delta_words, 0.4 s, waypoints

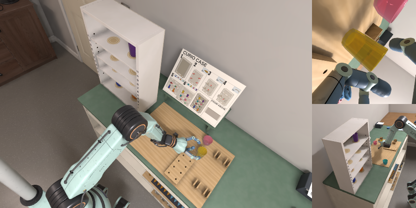R 296 1006 382, 89 44 -13, 43 -90 -7, 70, tips 0 28 102, 44 25 146, -44 25 147. Base. Camera 1071, 5 82 57, 100 -7 0

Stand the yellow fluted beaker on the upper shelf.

R right 21 down 20 near 3 tipaway 0 open 1t500500499i500500500m500499500 B500500500
